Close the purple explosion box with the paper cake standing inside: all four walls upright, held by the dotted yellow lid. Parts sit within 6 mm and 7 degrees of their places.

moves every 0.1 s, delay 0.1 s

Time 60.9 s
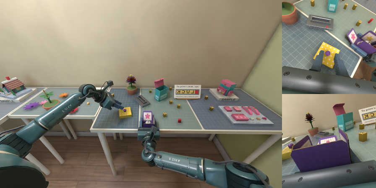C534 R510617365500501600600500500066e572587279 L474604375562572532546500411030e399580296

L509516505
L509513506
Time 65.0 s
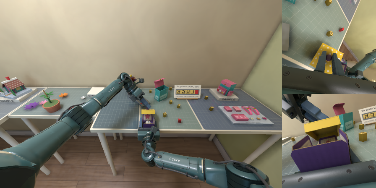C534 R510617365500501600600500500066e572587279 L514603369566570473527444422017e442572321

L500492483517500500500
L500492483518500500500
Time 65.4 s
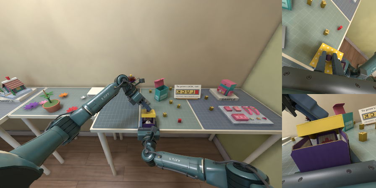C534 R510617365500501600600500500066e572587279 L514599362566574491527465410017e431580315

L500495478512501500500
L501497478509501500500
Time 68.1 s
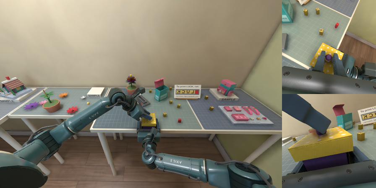C534 R510616360500501600600500500092e574587278 L514601351567572519527500404026e416586304

R499495450 L495486499
R499495451 L490478498e495494502
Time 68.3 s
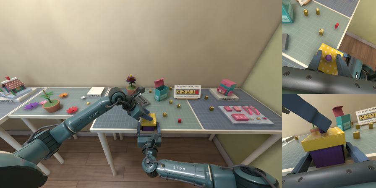C534 R510615352500501600600500500092e578589276 L514600351567572519527500404044e416586305

R500496459 L485470496
R500497469e506504494 L482466494
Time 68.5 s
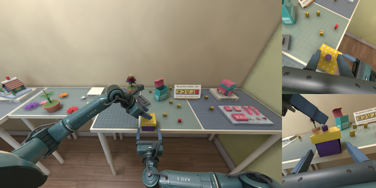C534 R510614342499502600600500501092e581591273 L512596351567572519527500404046e415584305

R500499483 L484468495
R500499494 L487476496
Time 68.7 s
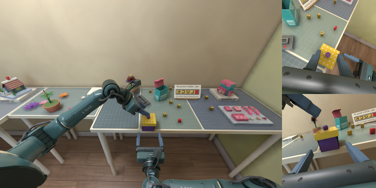C534 R510613335500502600600500500092e582592271 L508589350567572519527501404046e413582306

L493487498
hold
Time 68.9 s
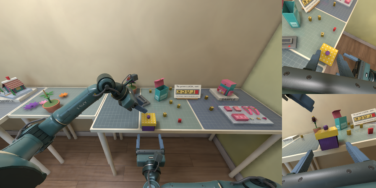C534 R511613333500501600600500500092e583592271 L505583349567572519527501404046e411579306

hold
hold
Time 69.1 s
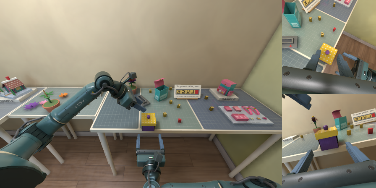C534 R511613333500501600600500500092e583592271 L505582349567572519527501404046e411579307

hold
hold
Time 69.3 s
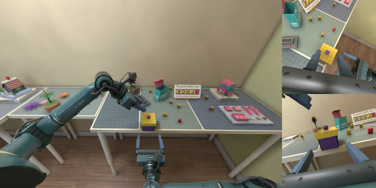C534 R511613333500501600600500500092e583592271 L505582349567572519527501404046e411579307

hold
hold
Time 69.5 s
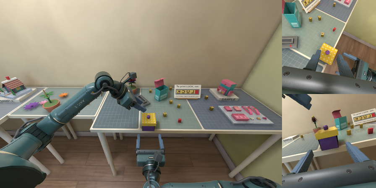C534 R511613333500501600600500500092e583592271 L505582349567572519527501404046e411579307

hold
hold
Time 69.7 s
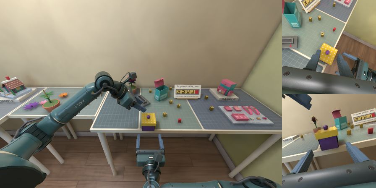C534 R511613333500501600600500500092e583592271 L505582349567572519527501404046e411579307

done
